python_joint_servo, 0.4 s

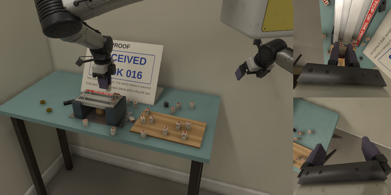R joints -33 1 -24 134 -24 -69 20, 262 -120 961, 58 0 -82, 0 -100 0, 94. L joints 11 75 -47 102 65 -60 -94, 342 492 936, 0 0 -100, 86 -51 0, 18. Torso joints 536. Base. Camera -592 498 1422, 84 -17 -52, -20 -98 0
right.servo_j([-0.583, 0.026, -0.423, 2.332, -0.413, -1.198, 0.349])
right.gripper.move(0.094)
left.servo_j([0.195, 1.313, -0.827, 1.788, 1.133, -1.047, -1.638])
left.gripper.move(0.018)
torso.move(0.536)
base.move(0.000, 0.000, 0.000)

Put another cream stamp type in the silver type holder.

left.servo_j([0.186, 1.230, -0.849, 1.672, 1.093, -1.004, -1.684])
left.gripper.move(0.013)
